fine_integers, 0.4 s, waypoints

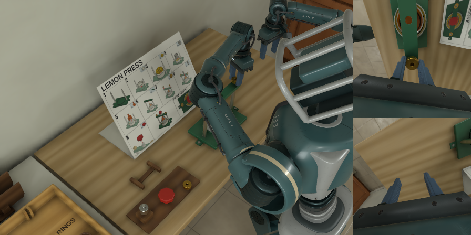R 403 -395 1044, 0 0 -100, 17 98 0, 55. L 406 -179 1045, 0 -1 -100, 96 -28 0, 29. Base. Camera -165 811 2033, 45 -52 -73, -75 -66 1
40299,-39532,104399,-2739,-31288,46,5535,40590,-17913,104457,25120,18779,-124,2868,0,0,0

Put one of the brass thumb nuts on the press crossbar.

40289,-39479,104473,-2738,-31289,46,5535,40524,-17915,104255,28844,12368,-130,4168,-1,8,2
